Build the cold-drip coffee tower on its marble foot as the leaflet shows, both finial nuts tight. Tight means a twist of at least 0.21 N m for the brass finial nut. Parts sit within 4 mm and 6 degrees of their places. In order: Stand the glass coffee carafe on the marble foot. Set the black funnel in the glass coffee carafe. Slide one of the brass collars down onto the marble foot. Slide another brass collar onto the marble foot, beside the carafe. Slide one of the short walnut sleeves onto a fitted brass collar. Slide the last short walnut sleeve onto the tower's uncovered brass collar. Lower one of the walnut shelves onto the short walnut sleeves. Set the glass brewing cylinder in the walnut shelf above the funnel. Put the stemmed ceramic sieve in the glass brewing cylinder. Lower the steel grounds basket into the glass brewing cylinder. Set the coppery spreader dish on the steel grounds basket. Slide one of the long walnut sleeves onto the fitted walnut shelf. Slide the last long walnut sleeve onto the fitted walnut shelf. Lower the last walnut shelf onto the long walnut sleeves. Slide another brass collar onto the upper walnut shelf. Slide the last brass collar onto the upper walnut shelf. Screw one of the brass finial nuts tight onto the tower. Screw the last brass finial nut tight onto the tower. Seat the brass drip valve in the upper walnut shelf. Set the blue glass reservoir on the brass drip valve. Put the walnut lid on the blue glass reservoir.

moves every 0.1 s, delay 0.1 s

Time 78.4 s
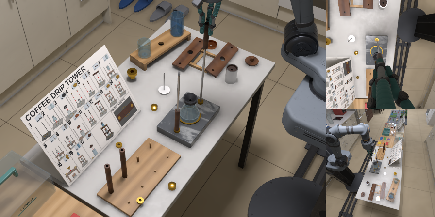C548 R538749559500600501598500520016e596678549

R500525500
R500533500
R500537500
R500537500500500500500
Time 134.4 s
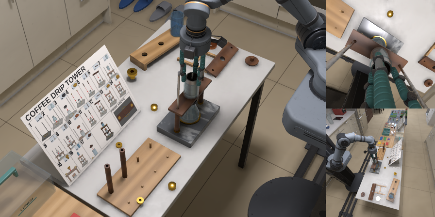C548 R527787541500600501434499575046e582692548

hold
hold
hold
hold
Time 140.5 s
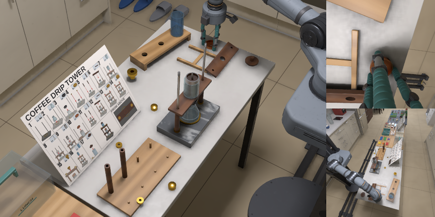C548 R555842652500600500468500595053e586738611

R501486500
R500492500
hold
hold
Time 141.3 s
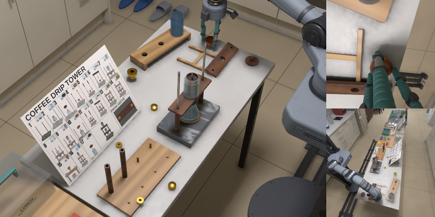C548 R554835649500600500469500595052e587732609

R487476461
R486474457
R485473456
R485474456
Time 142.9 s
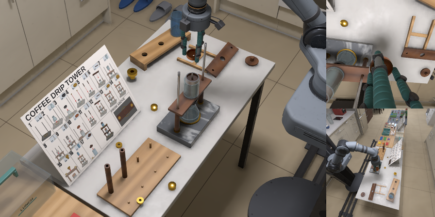C548 R529790576500600500469500595052e583694565

R484474456
R485474457
R486476460
R488479466
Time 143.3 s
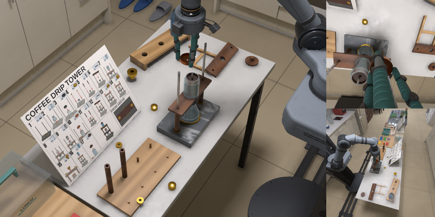C548 R522779557500600500469500595052e580691554

R491485476
R495491485
R498496493
hold
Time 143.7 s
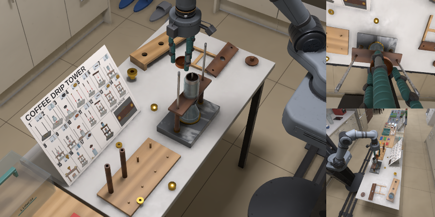C548 R518772546500600500469500595052e577690548

hold
R503502499
R508504496
R515506493
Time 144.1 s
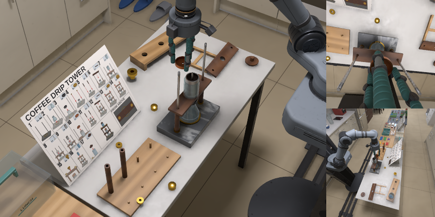C548 R519772545500600500469500595052e577689548

R519507492
R517506494
R511504496
R505505498
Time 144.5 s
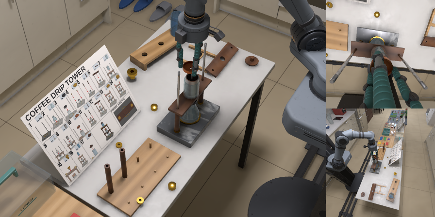C548 R525775542499600500469499595052e583687548

R501507499
R500507500
R500506500
R500506500
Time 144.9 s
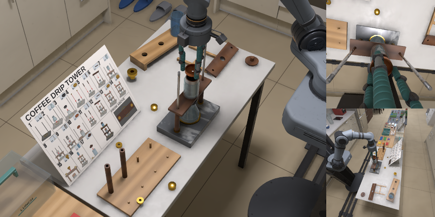C548 R527777541500600500469500595052e584687548

R500507500
R500507500e499505501
R500506500e500504501
R501506500e500504501
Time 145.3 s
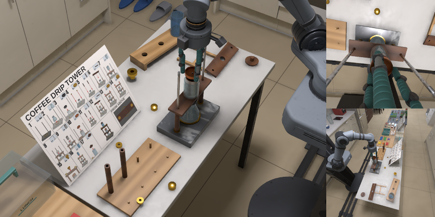C548 R527780541500600500469500595052e583689548

R500506500e500503501
R500506500e498502500
R500506500
R500504500
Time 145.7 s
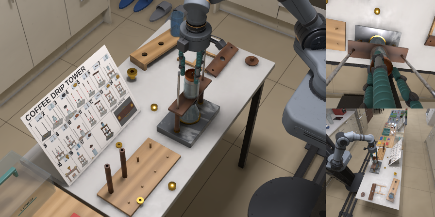C548 R527783541500600500469500595052e583690548

hold
hold
R500501500500500500515
hold
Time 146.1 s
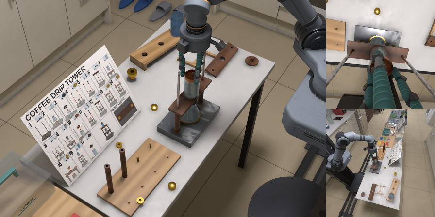C548 R527784541500600500469500595052e582690548

hold
hold
hold
hold
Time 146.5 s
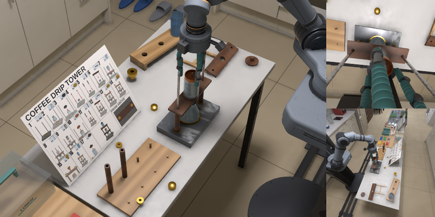C548 R527784541500600500469500595067e582690548

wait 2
R500494500
R500487500
R499482500
R495481501
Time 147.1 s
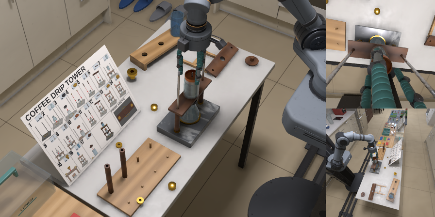C548 R527781542500600500469500595068e583689548

R487490502
R477502502500500499472
R465512504
R457517504
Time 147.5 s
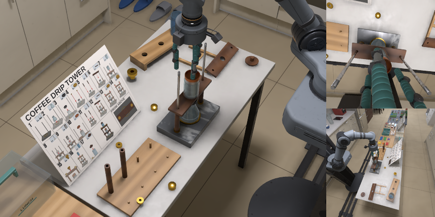C548 R521777542500600500469500595066e579690548

R454519500
R455521494
R464522482
R474522470
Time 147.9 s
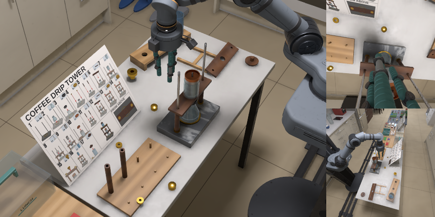C548 R503785542502600500469501595040e560701545

R486520460
R496518455
R501516455
R502514459
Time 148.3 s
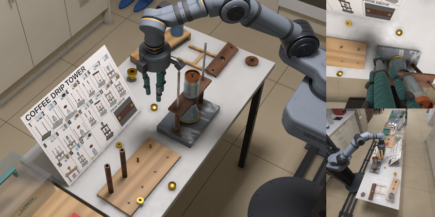C548 R496794526501600500469500595040e552708535

R502511471e501508486
R501506483
R501502493
hold
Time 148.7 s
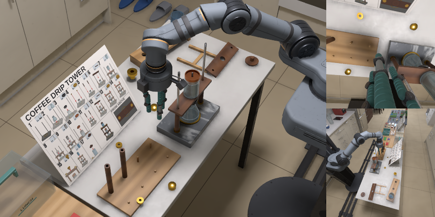C548 R496799513500600501469500595040e552711527

hold
hold
hold
R500495501e500494501
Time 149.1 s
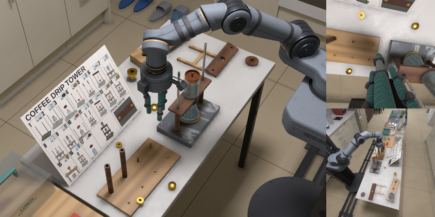C548 R496799512500600500469500595040e552711527

R500487500e500486500
R500479500e500480500
R500476500e501477500
R500476500e501477501
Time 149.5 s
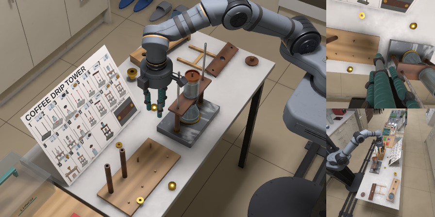C548 R497793512500600500469500595040e552706527

R500480500e500479500
R500487500e499484500
R500495500
hold
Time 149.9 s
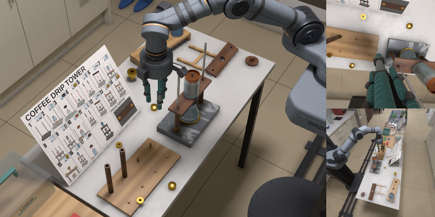C548 R497785512500600500469500595040e552697527

hold
hold
hold
B500502500
B500512500
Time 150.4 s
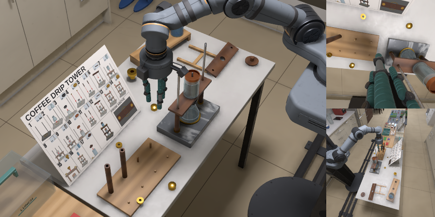C548 R497785512500600500469500595040e552696527

B500527500
B500542500
B500550500
B500552501
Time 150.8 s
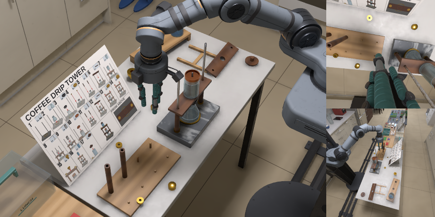C548 R493784507500600499469500595040e546696519

R500500501500500500500 B500547501
B500535500
B500519500
hold
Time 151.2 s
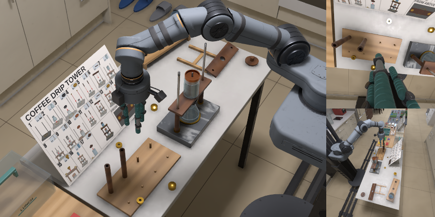C548 R479785486500600500468500595039e535696502

hold
hold
hold
hold
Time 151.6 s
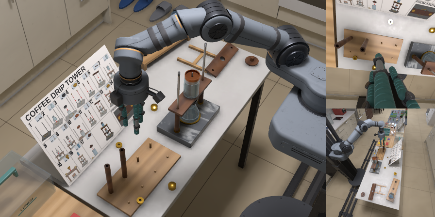C548 R479784486500600500469500595040e534696501

hold
hold
R496503496
R490508491
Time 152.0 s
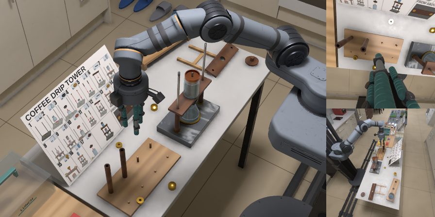C548 R479785486500600500468500595039e534696501

R483514484
R478517480
R481514482
R487509488
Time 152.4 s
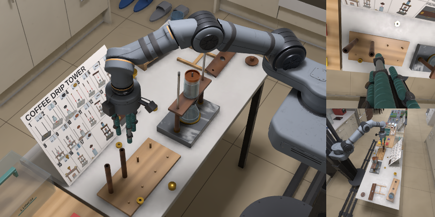C548 R473790479501600500468500595040e528703495

R494504495
R498501499
hold
hold
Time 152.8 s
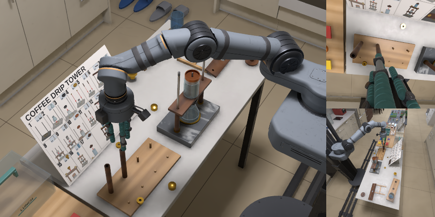C548 R469792476501600500468500595039e524706492

R500505500
R500510500
R500516500
R500520500
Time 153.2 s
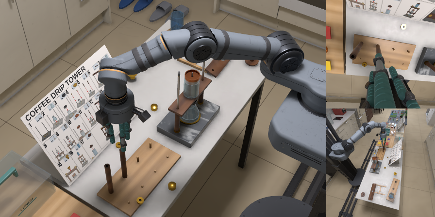C548 R469794476500600500468500595040e524707492

R500520500
R500519500
R500518500
R500517500
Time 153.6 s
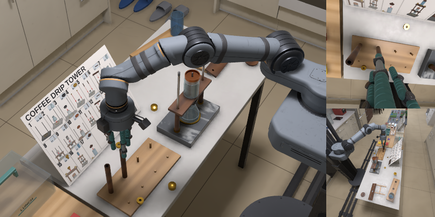C548 R469803476500600500468500595039e523712492

R500514500
R500511500
R500506500
hold
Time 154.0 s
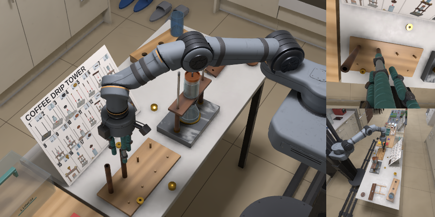C548 R469809476500600500468500595039e522715492

hold
R500500500500500500474
hold
hold
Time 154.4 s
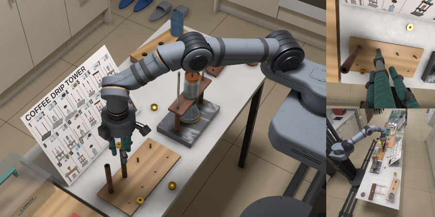C548 R469810476500600500468500595036e522716492

hold
hold
hold
R500500500500500500495
hold
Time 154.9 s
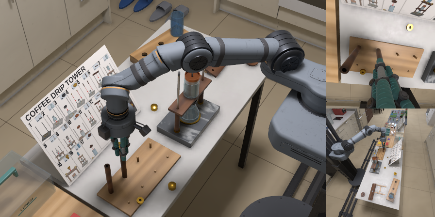C548 R469810476500600500468500595016e522716492

R500499500
R500495500
R500491500
R500484500
